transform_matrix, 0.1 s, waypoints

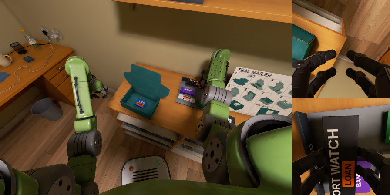R 583 -519 839, 0 -1 -100, -84 55 -1, 44, tips 18 -29 146, 18 31 146, -18 31 146, -18 -29 146. L 533 209 934, 17 -2 -98, 11 99 0, 17, tips 18 16 147, 18 -16 146, -18 -16 147, -18 16 146. Base. Camera 105 -12 1472, 56 -8 -83, -15 -99 0
right matrix: -0.548 -0.837 0.001 0.583 -0.837 0.548 -0.007 -0.519 0.006 -0.005 -1.000 0.839; gripper: 0.044; thumb: 0.018 -0.029 0.146; index: 0.018 0.031 0.146; middle: -0.018 0.031 0.146; ring: -0.018 -0.029 0.146
left matrix: -0.978 0.112 0.173 0.533 0.111 0.994 -0.016 0.209 -0.174 0.004 -0.985 0.934; gripper: 0.017; thumb: 0.018 0.016 0.147; index: 0.018 -0.016 0.146; middle: -0.018 -0.016 0.147; ring: -0.018 0.016 0.146
base: 0.000 0.000 0.000

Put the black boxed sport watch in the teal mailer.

right matrix: -0.505 -0.863 -0.005 0.543 -0.860 0.504 -0.077 -0.470 0.069 -0.035 -0.997 0.873; gripper: 0.029; thumb: 0.018 -0.018 0.144; index: 0.018 0.014 0.142; middle: -0.018 0.014 0.142; ring: -0.018 -0.011 0.141
left matrix: -0.978 0.112 0.174 0.533 0.111 0.994 -0.017 0.210 -0.175 0.002 -0.985 0.934; gripper: 0.018; index: 0.018 -0.017 0.146; middle: -0.018 -0.017 0.146; ring: -0.018 0.017 0.146
